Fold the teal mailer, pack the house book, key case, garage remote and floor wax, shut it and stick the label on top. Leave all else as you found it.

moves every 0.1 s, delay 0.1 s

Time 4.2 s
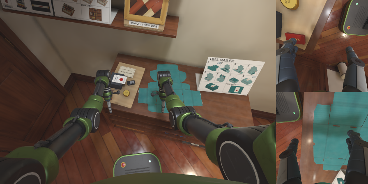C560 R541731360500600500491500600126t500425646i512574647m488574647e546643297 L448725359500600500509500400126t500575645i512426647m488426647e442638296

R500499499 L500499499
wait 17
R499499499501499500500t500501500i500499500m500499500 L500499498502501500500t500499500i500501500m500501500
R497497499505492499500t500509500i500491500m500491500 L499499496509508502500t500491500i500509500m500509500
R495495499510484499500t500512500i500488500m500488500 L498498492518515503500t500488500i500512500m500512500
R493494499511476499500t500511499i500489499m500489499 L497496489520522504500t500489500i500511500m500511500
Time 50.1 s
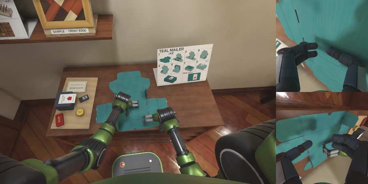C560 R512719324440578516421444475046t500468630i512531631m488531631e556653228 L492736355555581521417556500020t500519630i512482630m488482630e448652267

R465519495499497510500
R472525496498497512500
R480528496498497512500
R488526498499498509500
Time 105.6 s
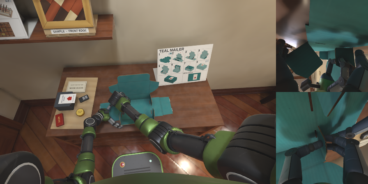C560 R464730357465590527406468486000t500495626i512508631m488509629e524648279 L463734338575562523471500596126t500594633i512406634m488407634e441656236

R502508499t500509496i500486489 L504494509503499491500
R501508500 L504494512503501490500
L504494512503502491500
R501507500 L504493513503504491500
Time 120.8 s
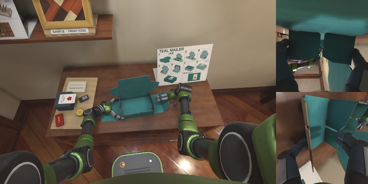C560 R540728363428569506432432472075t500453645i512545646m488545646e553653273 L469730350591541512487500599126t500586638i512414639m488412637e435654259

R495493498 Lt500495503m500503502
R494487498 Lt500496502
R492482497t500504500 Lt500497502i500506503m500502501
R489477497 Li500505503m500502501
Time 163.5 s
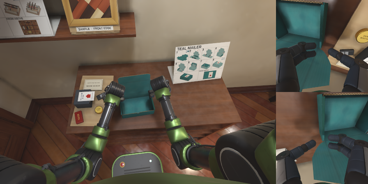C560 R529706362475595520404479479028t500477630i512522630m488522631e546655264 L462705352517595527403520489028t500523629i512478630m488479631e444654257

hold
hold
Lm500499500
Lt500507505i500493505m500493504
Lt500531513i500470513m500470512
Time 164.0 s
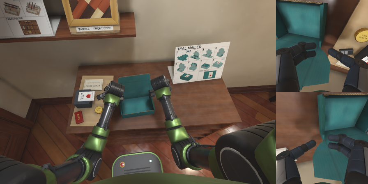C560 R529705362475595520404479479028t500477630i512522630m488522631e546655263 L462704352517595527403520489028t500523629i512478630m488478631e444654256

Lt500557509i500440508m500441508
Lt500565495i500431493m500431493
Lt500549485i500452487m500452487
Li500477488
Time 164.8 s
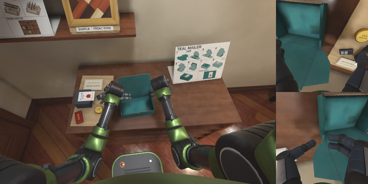C560 R529705362475595520404479479028t500477630i512522630m488522631e546655263 L462704352517595527403520489126t500602627i512401630m488399630e444654257

Rt500470512i500530513m500530513
Rt500443508i500559508m500559508 Lm500499499
Rt500435494i500568493m500568493
Rt500450485
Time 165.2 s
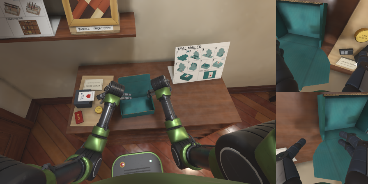C560 R529705362475595520404479479112t500435643i512565644m488564644e546655263 L462704352517595527403520489126t500602627i512398628m488399629e444654256

hold
Ri500510493m500510493
hold
R500498499t500502501i500497502m500497501 L499499499
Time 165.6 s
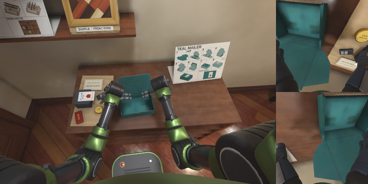C560 R529705362475595520404479479126t500398628i512601630m488600630e546655263 L462704352517595527403520489126t500602627i512398628m488399629e444654256

R508486503504492500500t500511508i500487509m500487509 L485488500499492500500
R517469509509481501500t500512508i500487508m500487508 L468474500498482499500
R526455514513472503500t500512508i500489507m500488508 L455463501500473496500
R530448516515468504500t500509506i500491505m500490506 L452459502504468493500
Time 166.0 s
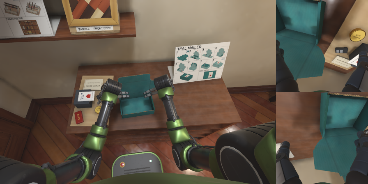C560 R532700364472594521408480467126t500408635i512590637m488589637e547655262 L456700352514595528405521478126t500602627i512398628m488399629e444654257

R531446517515467505500t500512508i500487508m500487508 L456463505511465489500
R531447517515468506500t500511507i500488507m500488507 L461467509516462485500
R530448517514468507500t500511506i500489506m500489505 L468473513519460482500
R530450516512469509500t500511503i500489503m500489502 L473476517520459479500
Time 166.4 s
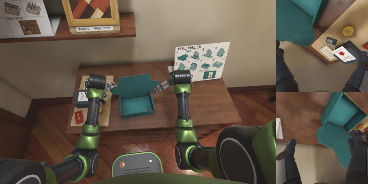C560 R542683369458588523428483433126t500421643i512577645m488576645e549655261 L442688356513589544424538447126t500602627i512398628m488399629e441654258

R529452516511470509500t500511501i500489501m500488500 L476479519518459476500
R528455515509471510500t500512500i500488500m500489500 L477480520515460474500
R520466511507478508500t500512500i500489500m500489500 L478480521512462472500
R512479506t500512500i500489500m500488500 L478480521510463470500
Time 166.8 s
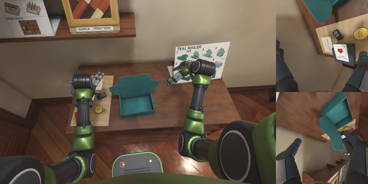C560 R551667374442580516456486411109t500436646i512562647m488561647e554653271 L434680363509575566469565431126t500602627i512398628m488399629e439655256

Rt500512500i500489500m500488500 L478480521507464469500
Rt500512500i500489500m500488500 L477479520504465468500
Rt500512500i500489500m500488500 L477478520500464467500
Rt500512500i500488500m500488500 L477478520496463466500
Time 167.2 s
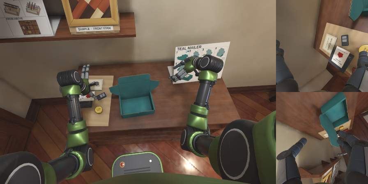C560 R553664375439578514463487408080t500451646i512549647m488547647e557652276 L427674370505567574522571433126t500602627i512398628m488399629e436654260

Rt500512500i500488500m500488500 L478479520492462465500
Rt500512500i500488500m500488500 L478479520487460465500
Rt500511500i500488500m500495500 L478478520483458465500
Rt500505500i500495500m500495500 L477478520480455467500
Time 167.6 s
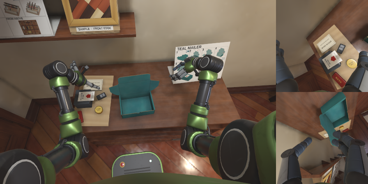C560 R553664375439578514463487408051t500465646i512535647m488533647e557652276 L419667377501574567573545449126t500602627i512398628m488399629e430651270

Rt500504500i500495500m500496500 L478478520480453471500
Rt500505499i500496499m500495499 L479478519482452476500
Rt500502500i500498500m500498500 L485483514487463484500
Ri500499500
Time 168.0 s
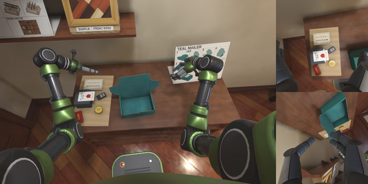C560 R553664375439578514463487408039t500472645i512528646m488528646e557652275 L412660384496588548599510490126t500602627i512398628m488399629e424644283

hold
Rt500499500
hold
hold
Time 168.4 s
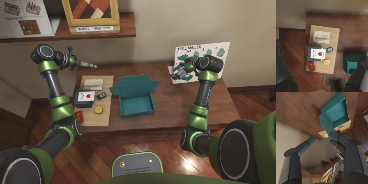C560 R553664375439578514463487408040t500471646i512528647m488528647e557652275 L411659385495590544600505502126t500602627i512398628m488399629e423643286

R500500499 L500500499
R500503499e500504501 L500503499e500503501
R500509499e500509501 L500509499e500509501
R500516499e500516501 L500515499e500516501
R500522499e500522501 L500522499e500522501
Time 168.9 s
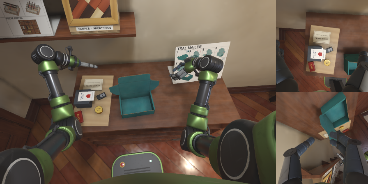C560 R553664375439578514463487408040t500471646i512528647m488528647e557653275 L411659385495590544600505502126t500602627i512398628m488399629e423643286

R500528499e500526500 L500527499e500526500
R500531499e499528499 L500532499e500528500
R500532499e500528499 L500532499e500528500
R500529499e500528500 L500530499e500527500
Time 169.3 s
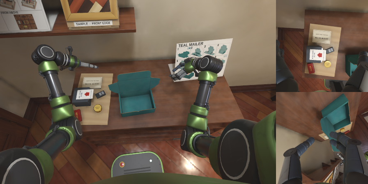C560 R553665375439578514463487408040t500471646i512528647m488528647e557652275 L411660385495590544600505502126t500602627i512398628m488399629e423643286

R500528499e500527501 L500527499e500527501
R500527499e500527501 L500526499e500527501
R500526499e500527501 L500525499e500527501
R500526499e500527501 L500526499e500527501
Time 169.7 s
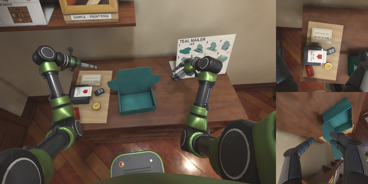C560 R553665375439578514463487408040t500471646i512528647m488528647e557652275 L411661385495590544600505502126t500602627i512398628m488399629e423643285

R500527499e500527501 L500527499e500527501
R500526499e500527501 L500526499e500527501
R500526499e500527501 L500527499e500527501
R500526499e500527501 L500526499e500527501
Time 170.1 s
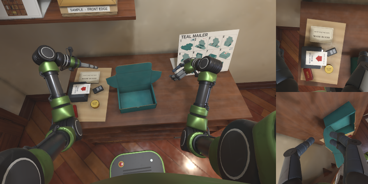C560 R553666375439578514463487408040t500471646i512528647m488528647e557652275 L411661386495590544600505502126t500602627i512398628m488399629e423643285

R500527499e500527501 L500527499e500527501
R500526499e500527501 L500526499e500527501
R500527499e500527501 L500526499e500527501
R500526499e500527501 L500526499e500527501
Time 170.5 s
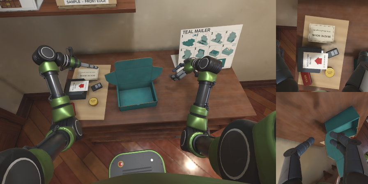C560 R553665375439578514463487408040t500471646i512528647m488528647e557652275 L411661386495590544600505502126t500602627i512398628m488399629e423643285

R500526499e500527501 L500526499e500527501
R500526499e500527501 L500526499e500527501
R500525499e500527501 L500525499e500527501
R500522499e501527503 L500521499e499526502
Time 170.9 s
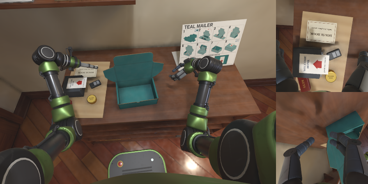C560 R553665375439578514463487408040t500471646i512528647m488528647e557652275 L411661386495590544600505502126t500602627i512398628m488399629e423643286

R500516499e501522503 L500516499e499521503
R500509499e501514503 Le499513502
hold
hold
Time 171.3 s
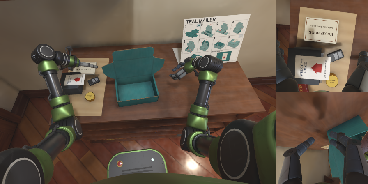C560 R553664375439578514463487408040t500471646i512528647m488528647e557652275 L411659385495590544600505502126t500602627i512398628m488399629e423642286

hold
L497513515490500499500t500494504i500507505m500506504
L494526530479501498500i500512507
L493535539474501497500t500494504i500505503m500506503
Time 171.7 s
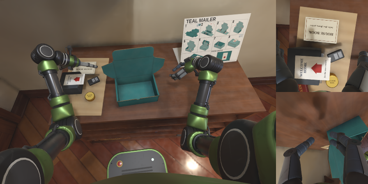C560 R553663375439578514463487408040t500471646i512528647m488528647e557652276 L410659386495590542600505502126t500601628i512399629m488400630e423642288

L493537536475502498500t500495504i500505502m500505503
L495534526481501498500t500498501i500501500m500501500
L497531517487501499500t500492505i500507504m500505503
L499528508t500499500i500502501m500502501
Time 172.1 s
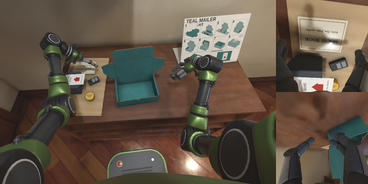C560 R553664375439578514463487408040t500471646i512528647m488528647e557652275 L409672398498599515600503499126t500594633i512408634m488407634e418625307

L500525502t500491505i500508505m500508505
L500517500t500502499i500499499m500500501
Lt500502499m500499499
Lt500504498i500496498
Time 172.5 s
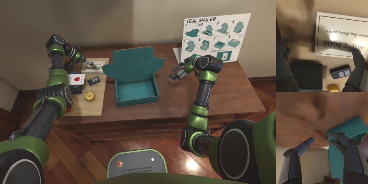C560 R553664375439578514463487408040t500471646i512528647m488528647e557652275 L408680400498600509600502499126t500589636i512413638m488412637e417618313

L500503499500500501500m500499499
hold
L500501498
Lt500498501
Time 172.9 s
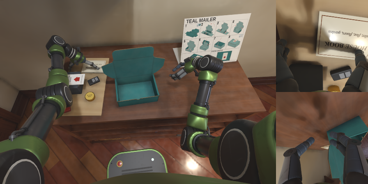C560 R553664375439578514463487408040t500471646i512528647m488528647e557652275 L408681400499600509600501499126t500594633i512409635m488409635e417618313

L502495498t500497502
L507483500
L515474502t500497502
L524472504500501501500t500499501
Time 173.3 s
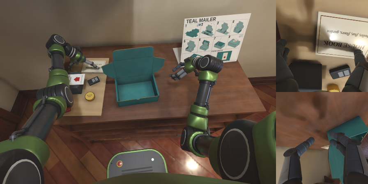C560 R553664375439578514463487408040t500471646i512528647m488528647e557652275 L409678400498600509600502499126t500592634i512409635m488409636e417619312

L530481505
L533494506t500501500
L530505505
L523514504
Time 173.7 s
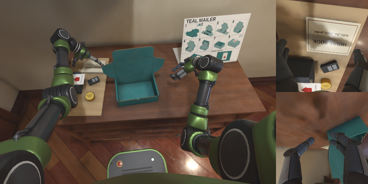C560 R553664375439578514463487408040t500471646i512528647m488528647e557652275 L419673402498600509600503498126t500592635i512409635m488409636e422619313

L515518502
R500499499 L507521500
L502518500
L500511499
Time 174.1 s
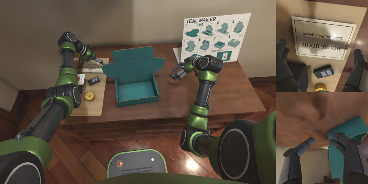C560 R553664375439578514463487408040t500471646i512528647m488528647e557652275 L424679403498600509600503498126t500592635i512409635m488409636e424620313

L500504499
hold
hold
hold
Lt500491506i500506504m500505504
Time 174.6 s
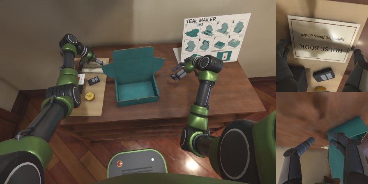C560 R553664375439578514463487408040t500471646i512528647m488528647e557652275 L424681403498600509600503498126t500592635i512409635m488409636e424619313

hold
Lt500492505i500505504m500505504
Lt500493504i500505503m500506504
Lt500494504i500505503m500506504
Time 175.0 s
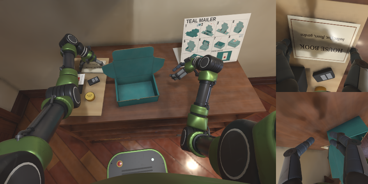C560 R553664375439578514463487408040t500471646i512528647m488528647e557652275 L424681403498600509600503498126t500584641i512414639m488414640e425620313

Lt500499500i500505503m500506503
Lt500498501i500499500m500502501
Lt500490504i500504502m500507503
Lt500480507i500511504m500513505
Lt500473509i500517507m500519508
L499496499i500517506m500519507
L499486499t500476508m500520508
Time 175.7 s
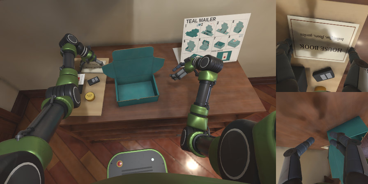C560 R553664375439578514463487408040t500471646i512528647m488528647e557652275 L424681403498600509600502498126t500580643i512417641m488417641e424619314

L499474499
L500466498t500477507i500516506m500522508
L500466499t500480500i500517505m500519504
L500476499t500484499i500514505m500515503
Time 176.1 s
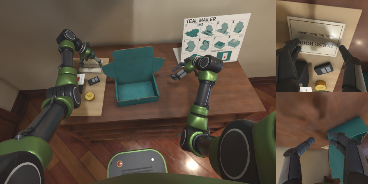C560 R553664375439578514463487408040t500471646i512528647m488528647e557652275 L424673403497600509600503498102t500555651i512435648m488437649e425620313

Lt500517495i500496498m500493497
Lt500515495i500493496m500492496
L500498499t500510496i500492496
Lt500502498i500499498m500500498
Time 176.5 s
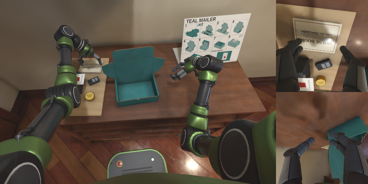C560 R553664375439578514463487408040t500471646i512528647m488528647e557652275 L424669403498600509600503498104t500559647i512438648m488438648e424619314

Lt500497499i500503499m500503499
Lt500496500i500504500m500504500
Lt500495500i500505500m500505500
Lt500495500i500505500m500505500
Lt500495500i500505500m500505500
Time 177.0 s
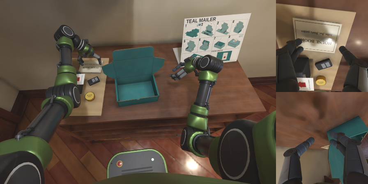C560 R553664375439578514463487408040t500471646i512528647m488528647e557652275 L424669403498600509600503498097t500555645i512441647m488442647e424619314

Lt500495500i500505500m500505500
Lt500495500i500505500m500505500
Lt500495500i500505500m500505500
Lt500495500i500505500m500505500
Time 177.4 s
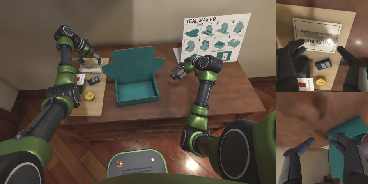C560 R553664375439578514463487408040t500471646i512528647m488528647e557652275 L424669403498600509600503498085t500550645i512447647m488448646e424619314

Lt500495500i500505500m500505500
Lt500495500i500505500m500505500
Lt500495500i500505500m500505500
Lt500495500i500505500m500505500
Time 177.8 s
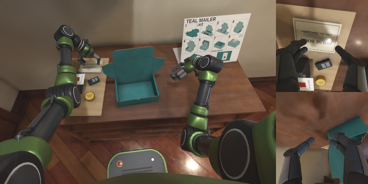C560 R553664375439578514463487408040t500471646i512528647m488528647e557652275 L424669403498600509600503498073t500544645i512453647m488454646e424619314

Lt500495500i500505500m500505500
Lt500495500i500505500m500505500
Lt500495500i500505500m500505500
Lt500495500i500505500m500505500
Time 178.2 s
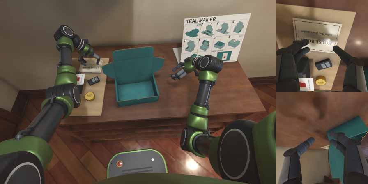C560 R553664375439578514463487408040t500471646i512528647m488528647e557652275 L424669403498600509600503498062t500538645i512458646m488460646e424619314

Lt500495500i500505500m500505500
Lt500495500i500505500m500505500
Lt500495500i500505500m500505500
Lt500495500i500505500m500505500
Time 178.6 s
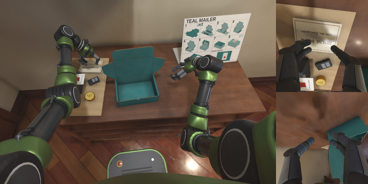C560 R553664375439578514463487408040t500471646i512528647m488528647e557652275 L424669403498600509600503498050t500532646i512464647m488465646e424619314

Lt500495500i500505500m500505500
Lt500495500i500505500m500505500
Lt500495500i500505500m500505500
Lt500495500i500505500m500505500
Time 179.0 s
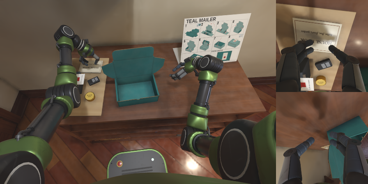C560 R553664375439578514463487408040t500471646i512528647m488528647e557652275 L424669403498600509600503498039t500526646i512470647m488471647e424619314

Lt500495500i500505500m500505500
Lt500495500i500505500m500505500
Lt500495500i500505500m500505500
Lt500495500i500505500m500505500
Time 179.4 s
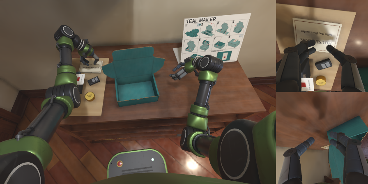C560 R553664375439578514463487408040t500471646i512528647m488528647e557652275 L424669403498600509600503498027t500520646i512475647m488477647e424619314

Lt500495500i500505500m500505500
Lt500495500i500505500m500505500
Lt500495500i500505500m500505500
Lt500495500i500505500m500505500
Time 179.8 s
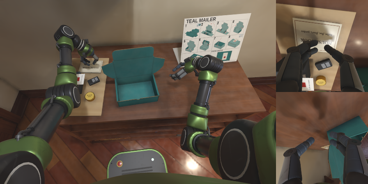C560 R553664375439578514463487408040t500471646i512528647m488528647e557652275 L424669403498600509600503498013t500513646i512482647m488483647e424619314

Lt500495500i500505500m500505500
Lt500495500i500505500m500505500
Lt500496500i500505500m500505500
Lt500510500i500497500m500496500
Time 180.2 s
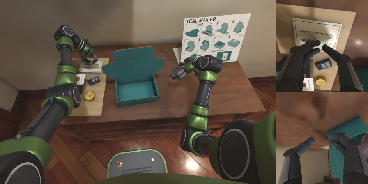C560 R553664375439578514463487408040t500471646i512528647m488528647e557652275 L424669403498600509600503498003t500508646i512487647m488488647e424619314

Lt500515500i500487500m500488500
Lt500526500i500480500m500484500
Lt500528500i500476500m500479501
Lt500523501i500472500m500475501
